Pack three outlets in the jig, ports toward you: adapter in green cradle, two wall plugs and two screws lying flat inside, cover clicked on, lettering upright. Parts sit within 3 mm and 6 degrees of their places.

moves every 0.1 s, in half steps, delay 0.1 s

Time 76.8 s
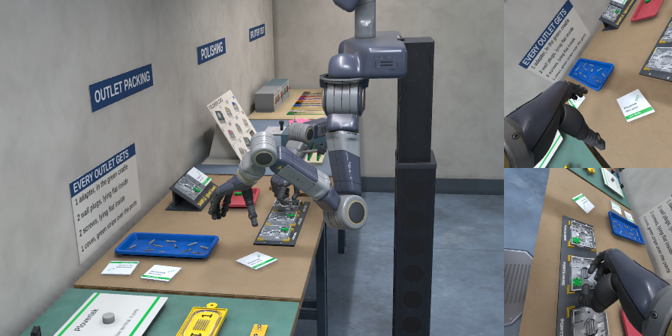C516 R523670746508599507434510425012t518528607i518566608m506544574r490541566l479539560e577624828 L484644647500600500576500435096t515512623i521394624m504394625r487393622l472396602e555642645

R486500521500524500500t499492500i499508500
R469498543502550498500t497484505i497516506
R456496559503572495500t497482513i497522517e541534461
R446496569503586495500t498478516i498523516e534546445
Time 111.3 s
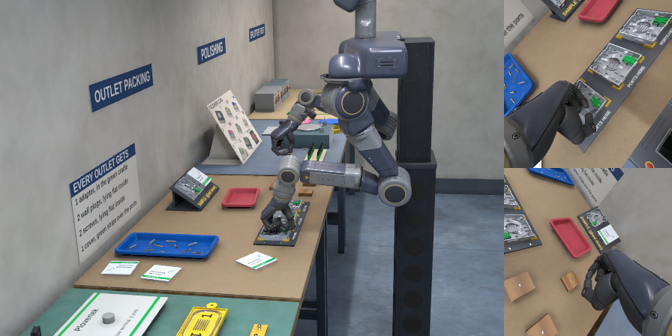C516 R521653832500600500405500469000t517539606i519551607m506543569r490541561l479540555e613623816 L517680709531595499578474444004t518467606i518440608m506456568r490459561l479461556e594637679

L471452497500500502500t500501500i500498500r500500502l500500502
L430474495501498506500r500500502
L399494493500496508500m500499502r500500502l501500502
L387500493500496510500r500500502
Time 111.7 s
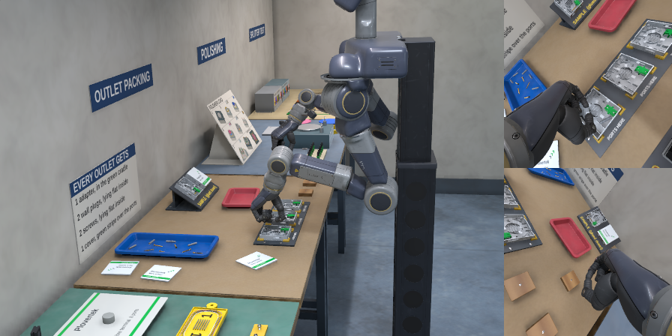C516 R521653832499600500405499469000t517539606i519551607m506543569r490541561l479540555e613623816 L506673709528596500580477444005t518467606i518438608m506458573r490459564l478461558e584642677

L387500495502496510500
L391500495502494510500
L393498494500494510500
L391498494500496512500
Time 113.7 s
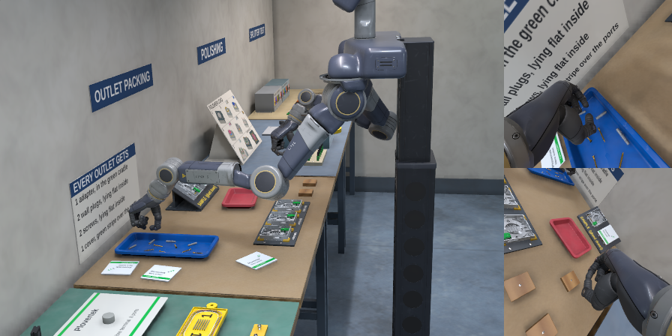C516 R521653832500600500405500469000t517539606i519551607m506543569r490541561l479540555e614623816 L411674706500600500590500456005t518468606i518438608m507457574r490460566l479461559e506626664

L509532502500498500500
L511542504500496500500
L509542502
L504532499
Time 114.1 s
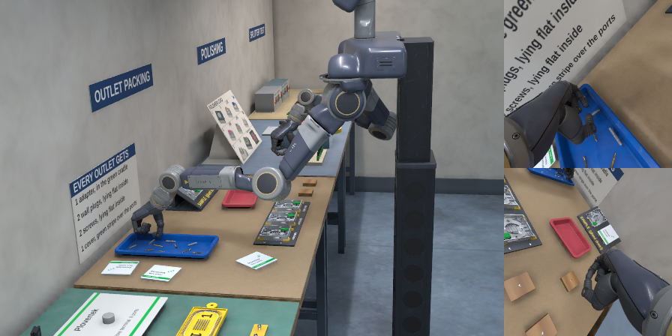C516 R521653832500600500405500469000t517539606i519551607m506543569r490541561l479540555e614623816 L413681707500600500591500458005t518468606i518438608m507457574r490460566l479461559e508627665

L502524498
L502512498
L502504500
hold
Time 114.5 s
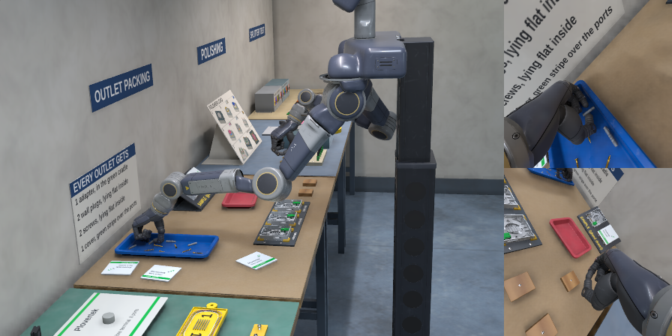C516 R521653832500600500405500469000t517539606i519551607m506543569r490541561l479540555e614623816 L413685707500600500591500458005t518468606i518438607m507457574r490460566l479461559e508628666

hold
Lt500495500i500505500
hold
hold
Li500504500
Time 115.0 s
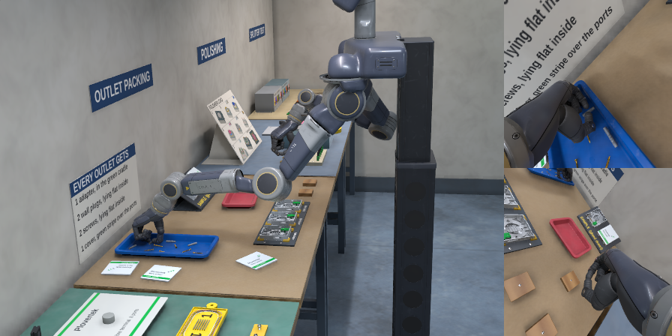C516 R521653832500600500405500469000t517539606i519551607m506543569r490541561l479540555e614623816 L413685707500600500591500458000t518464606i518442607m507457574r490460566l479461559e508628666

Li500504501
Lt500499500i500504501
Lt500498500i500504500
L504502497t500501500i500501500
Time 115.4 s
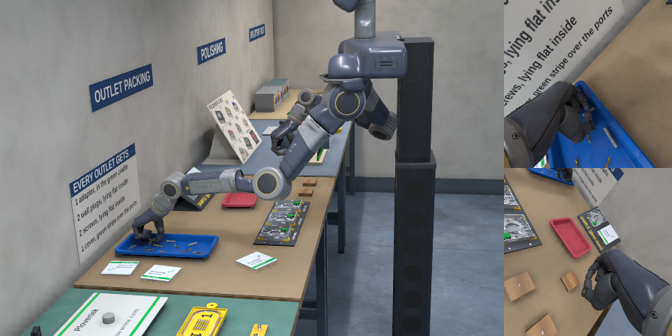C516 R521653832500600500405500469000t517539606i519551607m506543569r490541561l479540555e614623816 L413685707500600500591500458000t517463606i519446608m507457574r490460566l479461559e508628666

Lt500499499i500502499m500500499r500500499
Lt501497498i501503498m500500497r500500497l500500498
hold
Lt501496498m500500497r500500497l501500497
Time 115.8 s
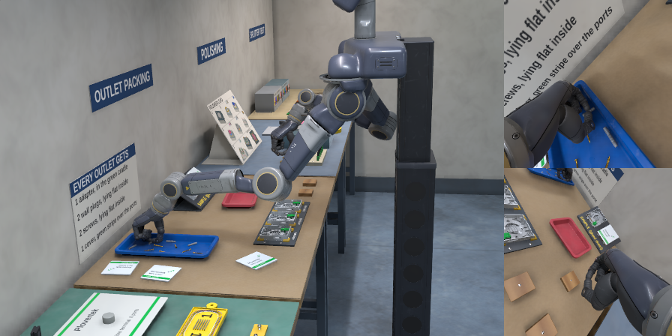C516 R521653832500600500405500469000t517539606i519551607m506543569r490541561l479540555e614623816 L413685707500600500591500458000t518463606i519447607m507457571r490460564l479461558e508628666

Li500503499m500500497r500500497
Lm500500497r500500497l501499497
Lm500500497r500500497
L502496498
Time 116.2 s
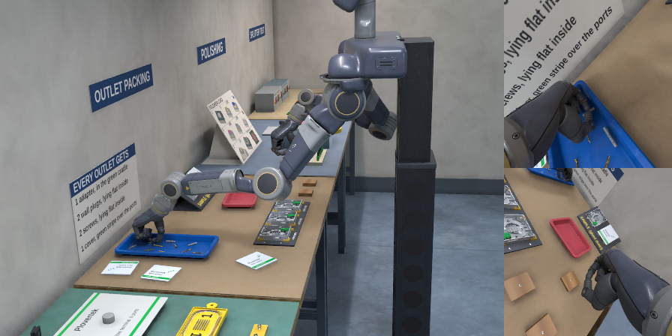C516 R521653832500600500405500469000t517539606i519551607m506543569r490541561l479540555e614623816 L413685707500600500591500458000t518462606i519447608m507457568r490460561l479461555e508628666

L502488498m500500497r500499498l500499498
L502474498
L502462498
L502466498i501504498m500499499r500499499l500499499
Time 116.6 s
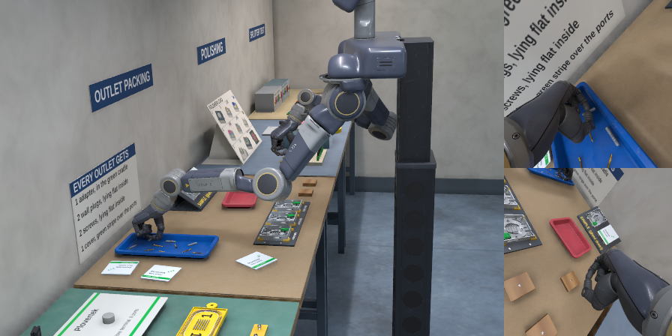C516 R521653832500600500405500469000t517539606i519551607m506543569r490541561l479540555e614623816 L413681707500600500591500458000t518462606i519446608m507457565r490459559l479460553e508628665

hold
hold
Lt500496499r500499499
L502498500
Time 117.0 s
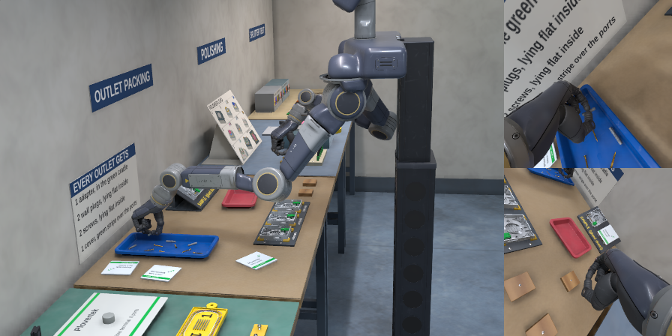C516 R521653832500600500405500469000t517539606i519551607m506543569r490541561l479540555e614623816 L413679707500600500591500458000t518462606i519447608m507456564r490459558l479459552e508628665

L510486498502504500500
L524466497502508500500e509506482
L555464498502520498500
L591482497501534494500
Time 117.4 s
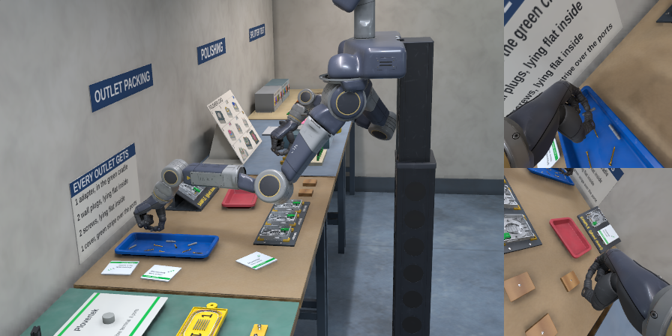C516 R521653832500600500405500469000t517539606i519551607m506543569r490541561l479540555e614623816 L416674707500600501589500454000t518462606i519447608m507456564r490458557l479459552e509629663

L615496496502544491500
L621500495502546491500
L621500495500546492500
L622500497500548492500
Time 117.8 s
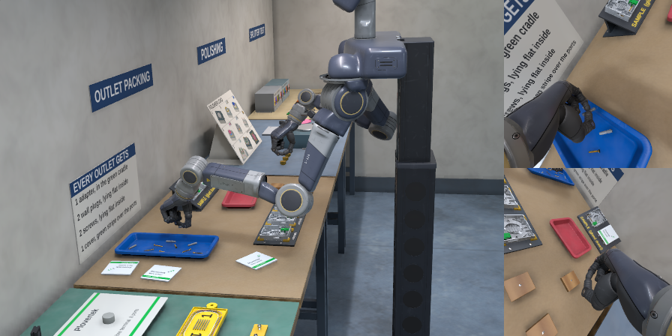C516 R521653832500600500405500469000t517539606i519551607m506543569r490541561l479540555e614623816 L441673706505600500570497428000t518462606i519447608m507456564r490458557l479459552e523637658

L622502499500548490500
L622502497498548490500
L624500497498548490500
L624500497498546490500
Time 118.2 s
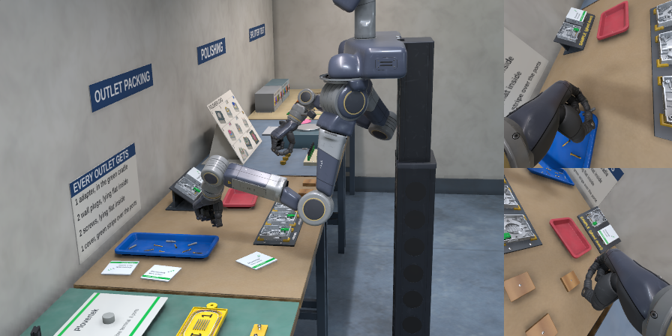C516 R521653832500600500405500469000t517539606i519551607m506543569r490541561l479540555e613623816 L468673705510599497540493409000t518462606i519447608m507456564r490458557l479459552e537643658

L624502497496546491500
L622502497494546491500
L622502499494546491500
L624502499494548491500
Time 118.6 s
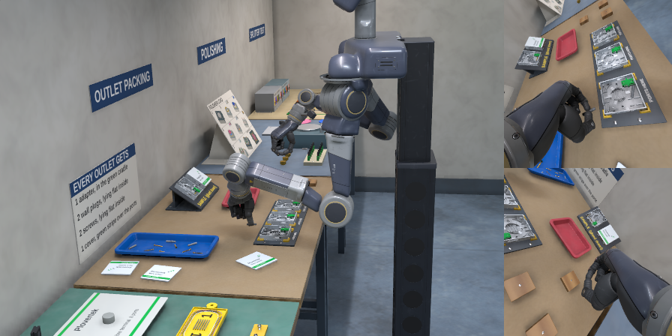C516 R521653832500600500405500469000t517539606i519551607m506543569r490541561l479540555e613623816 L494673705514599490507489401000t518462606i519447608m507456564r490458557l479459552e552646663

L603514496495540493500
L567534497497526496500
L534542498499514496500
L514536497
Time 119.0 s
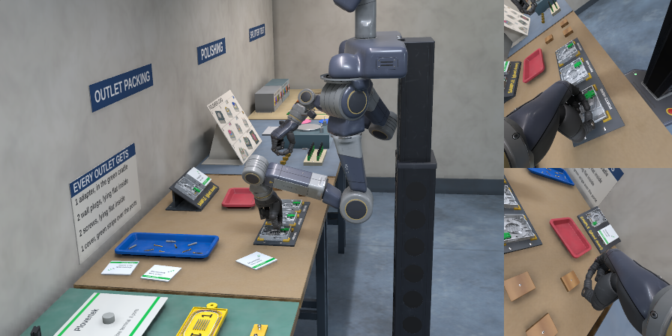C516 R521653832500600500405500469000t517539606i519551607m506543569r490541561l479540555e613623816 L513679704514598484481487403000t518462606i519447608m507456564r490458557l479459552e568646673

L504522497
hold
hold
hold
Lt500498499i500502499
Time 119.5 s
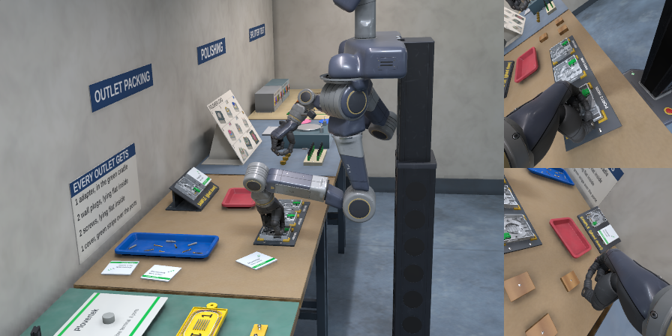C516 R521653832500600500405500469000t517539606i519551607m506543569r490541561l479540555e613623816 L513681704515598484480487403000t518462606i519447608m507456564r490458557l479459552e569646673

Lt499500500i500501500
Lt500502500i500498500
Lt500503500i500497500
Lt501504500i500495500
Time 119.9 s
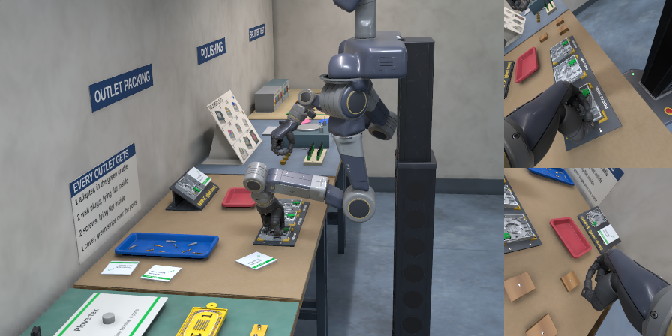C516 R521653832500600500405500469000t517539606i519551607m506543569r490541561l479540555e613623816 L513681704515598484480487403000t518463606i519446608m507456564r490458557l479459552e569646673

Lt500503500i499494500m500501504r500500502l500502502
Rt500501499 Lm500500506l501503503
Lm500501507r500502506l500501505
L500484498m499500505r500501504l500500504
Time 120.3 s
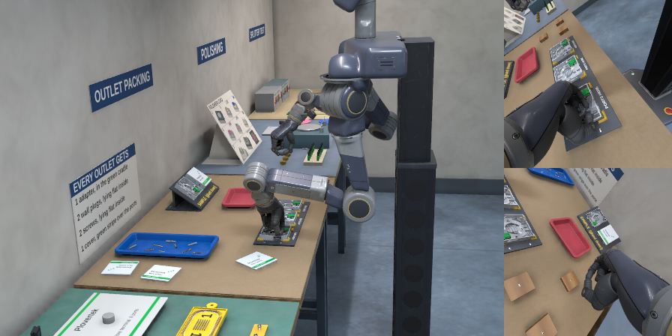C516 R521653832500600500405500469000t517539606i519551607m506543569r490541561l479540555e613623816 L513681704515598484480487403003t518466606i518439608m507456569r490458559l479461554e569646673

L495452497500498502500m499500504r499500503l500500502
L465448488501490504500t500502500i500498499r500500502l500500502
L422472476505480505500r500500502
L390494468507472505500r500500502l500500502e420498444
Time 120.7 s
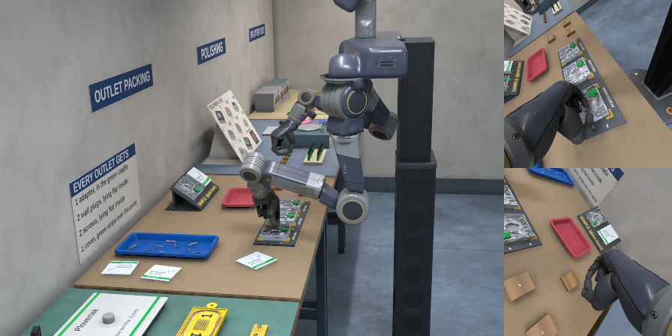C516 R521653832499600500405500469000t517539606i519551607m506543569r490541561l479540555e613623816 L505673702513598486488487402006t518468606i518437608m506457574r490459564l478461558e560647668

L380500468507470507500r500500502e422492444
L381502466508468509500e430488452
L384500467508468511500
Rt500502499 L384500469506470511500
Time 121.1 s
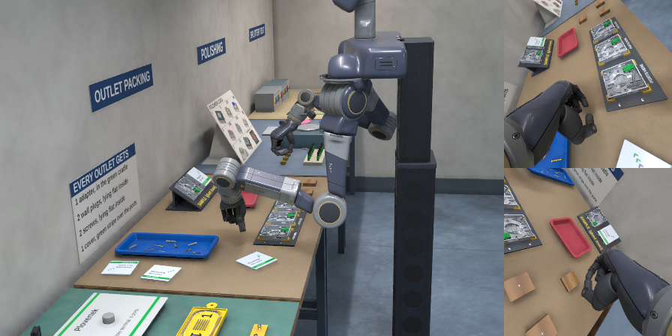C516 R521653832500600500405500469000t517539606i519551607m506543569r490541561l479540555e613623816 L482674697511599493509492401006t518468606i518437607m506457574r490459566l478461559e547645659

L382500470504470511500
L382502470504468511500
L384502469504468511500
L399502473504472511500
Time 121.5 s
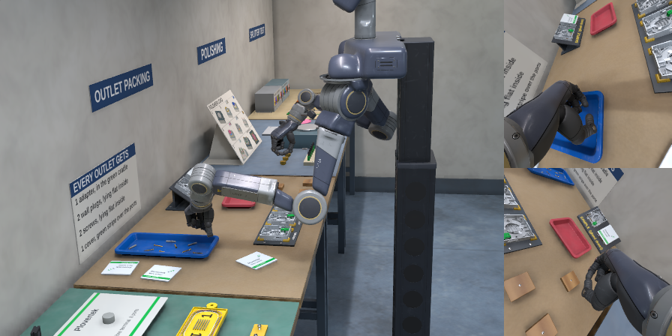C516 R521653832500600500405500469000t517539606i519551607m506543569r490541561l479540555e613623816 L455674690505600498532497405006t518468606i518437607m506457574r490459566l478461559e532640653

Rt501502499 L425500480502480510500
L455500488499488506500
L480500494499494504500
hold
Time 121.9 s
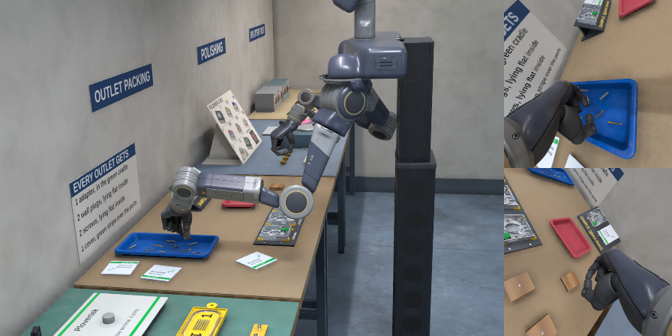C516 R521653832500600500405500469000t518539606i519551607m506543569r490541561l479540555e614623816 L440674687501600500544500410006t518468606i518437607m506457574r490459566l478461559e523636651

hold
L506522501500496502500
L511542502500492500500i500501500
L511546502500494500500
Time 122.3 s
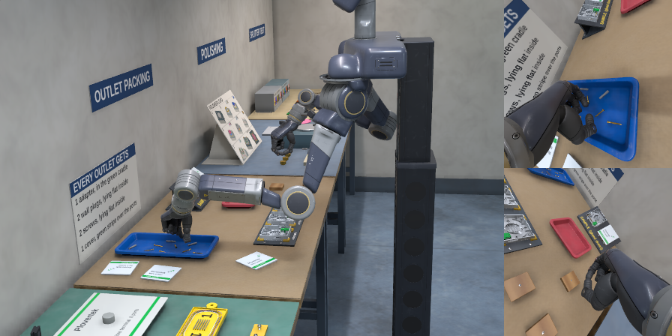C516 R521653832500600500405500469000t518539606i519551607m506543569r490541561l479540555e614623816 L441677687500600500547500411006t518468606i518437607m506457574r490459566l478461559e524636652

L504538501
L502528500500498500500
L502518500
hold
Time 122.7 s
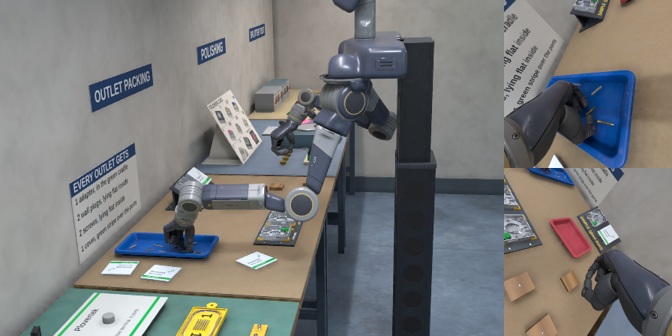C516 R521653832500600500405500469000t518539606i519551607m506543569r490541561l479540555e613623816 L442685687500600500549500413006t518469606i518438607m506457574r490459566l478461559e527638653

L502502500
Lt500496500i500503501
Lt500495500i500504501
Li500504500
Li501505500
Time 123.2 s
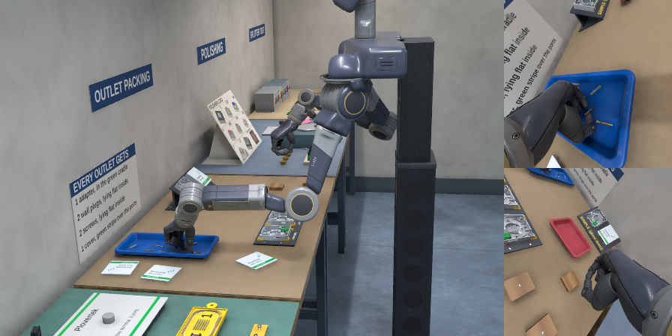C516 R521653832500600500405500469000t518539606i519551607m506543569r490541561l479540555e613623816 L442685688500600500549500413002t518466606i518440608m506457574r490459566l478461559e527638654

Lt500499500i501505500
Lt500499500
Lt500498500i500504500
Lt500497500i500504500
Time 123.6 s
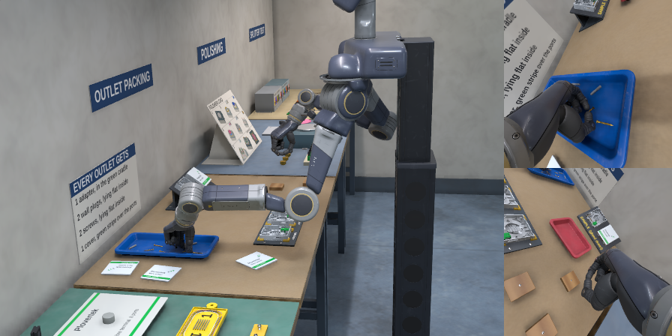C516 R521653832500600500405500469000t518539606i519551607m506543569r490541561l479540555e613623816 L441685688500600500549500413000t518463606i519445607m506457574r490459566l478461559e527638654

Lt500496500
Lt500500499i500501500
Lt500498497i500502498m500500498r500500498l501500498
Li500503498m500500497r500500497
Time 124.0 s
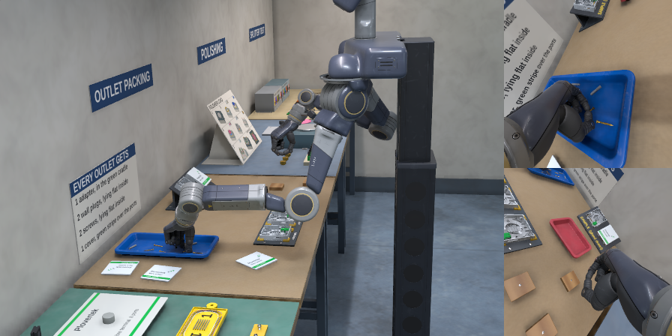C516 R521653832500600500405500469000t518539606i519551607m506543569r490541561l479540555e613623816 L442685688500600500549500413000t518462607i519447608m506457574r490459566l478461559e527638654

Lt500496498m500500497l501499497
Lm500500497r500500497
Lm500500497r500500497l500500498
Lm500500497r500500497l500500498
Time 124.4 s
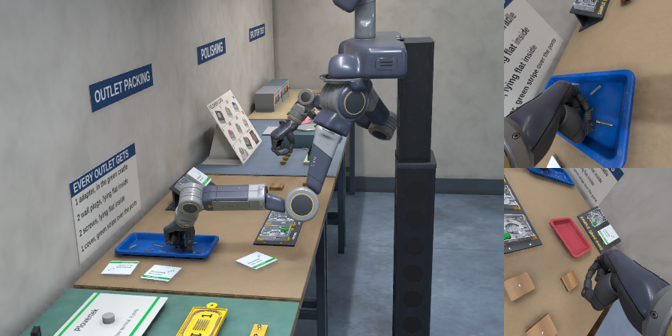C516 R521653832500600500405500469000t518539606i519551607m506543569r490541561l479540555e613623816 L442685688500600500549500413000t517462605i519447607m506456570r490459563l479460556e527638654

Lm500500497r500500497l500500498
L502500498
L502492498t501497499m500500497r500499498l500499498
L502482498
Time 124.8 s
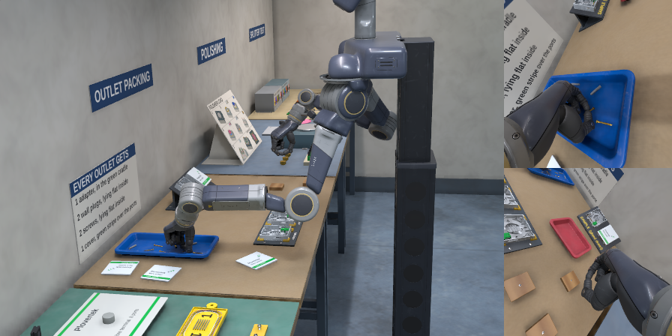C516 R521653832500600500405500469000t518539606i519551607m506543569r490541561l479540555e613623816 L442685688500600500549500413000t517462606i519447607m506456567r490459559l479460554e527638654

Rt500503499i500497499 L502468498
L502462498t500497499i501504498m500499499r499499499
Rt500502499i500498499 L502474500
hold
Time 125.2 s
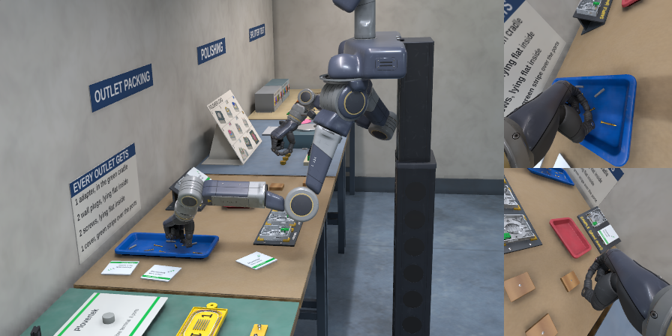C516 R521653832500600500405500469000t517540606i519551607m506543568r490541561l479540555e613623816 L442679687500600500549500413000t518462606i519447608m506456564r490458558l478459553e527638653

hold
hold
hold
hold
Le498502513
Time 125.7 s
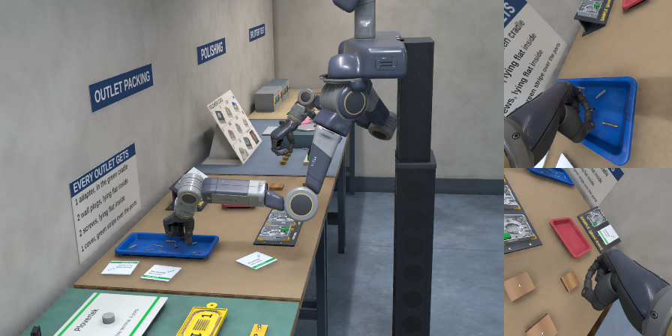C516 R521653832500600500405500469000t517539606i519551607m506543569r490541561l479540555e613623816 L442679688500600500549500413000t518462606i519447608m506455564r490458558l478459552e527638653

L502496500e500506520
Ri500499499 L513480506502500500500e507506515
L529462511504500501500
L562470525506502501500
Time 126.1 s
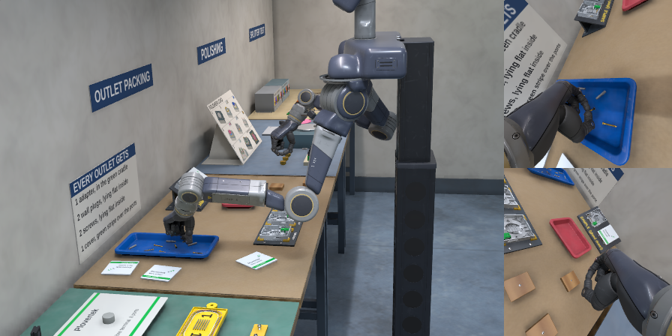C516 R521653832500600500405500469000t517539606i519551607m506543569r490541561l479540555e613623816 L443676689500600501549501413000t518462606i519447608m506455564r490458558l478459552e529640656

L591488540508502500500
L605498549510502500500
L607500551511502502500
L607502549511502502500
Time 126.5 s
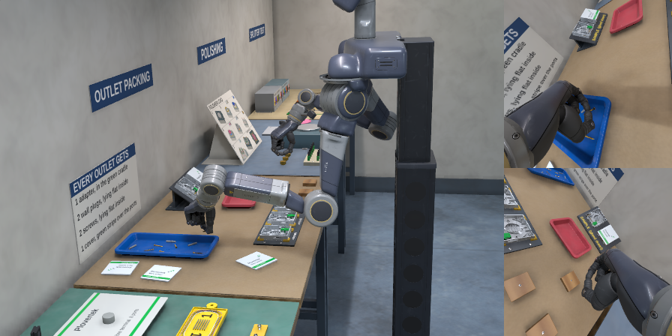C516 R521653832500600500405500469000t517540606i519551607m506543569r490541561l479540555e614623816 L460673696499600506548506412000t518462606i519447608m506455564r490458558l478459552e543645661

Rt500501499 L607500549512502500500
L607500549512504500500
L607500549510504500500
L607502549510502500500
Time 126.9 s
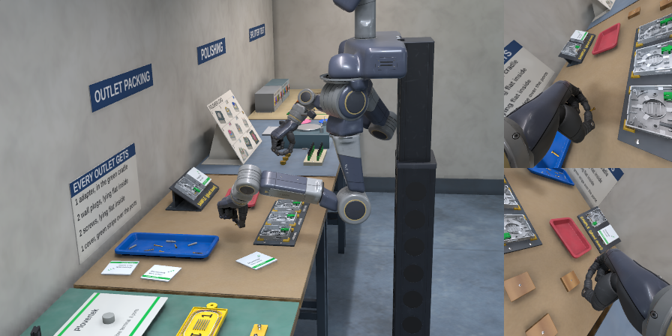C516 R521653832500600500405500469000t517539606i519551607m506543569r490541561l479540555e613623816 L483673708498599515546514412000t518462606i519447608m506455564r490458558l478459552e567646673

L602504545510502500500
L575520532508502498500
L544538518506502499500e546478505
L520538506e521492494
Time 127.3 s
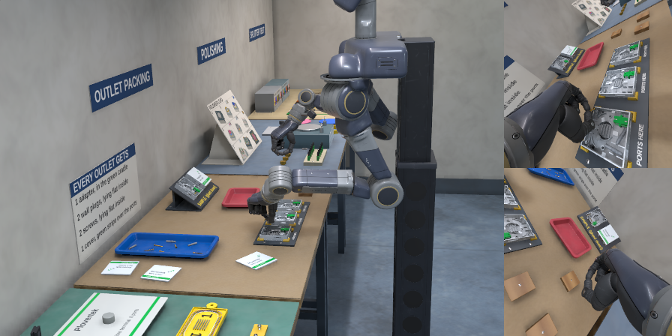C516 R521653832500600500405500469000t517539605i519551607m506543569r490541561l479540555e613623816 L504675718497598521545520413000t518462606i519447608m506455564r490458558l478459552e589639682

L506528501
Rt501502500 L500514500
L500504500
L502500498
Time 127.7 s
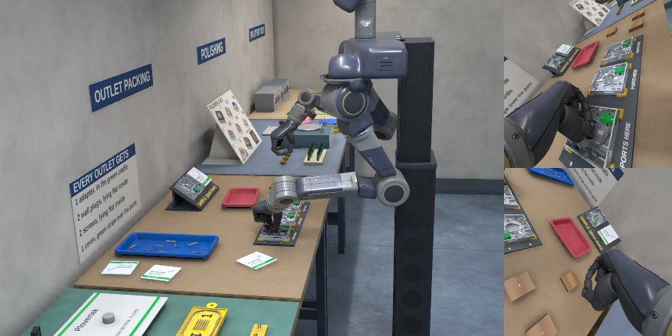C516 R521653832500600500405500469000t517539606i519551607m506543569r490541561l479540555e613623816 L506681719498597523545521413000t518462606i519447608m506455564r490458558l478459552e592638681

Rt500502499
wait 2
L501498496
hold
L501500496
